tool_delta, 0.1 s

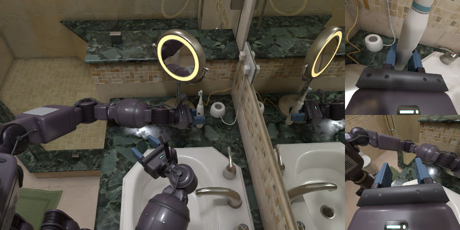R -84 768 506, -69 14 71, 71 -1 70, 56. L 126 962 789, 97 19 15, 15 0 -99, 29. Camera 1087, 1 77 64, 100 -1 0

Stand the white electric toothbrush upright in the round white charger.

R501500500 L511484546519498496471
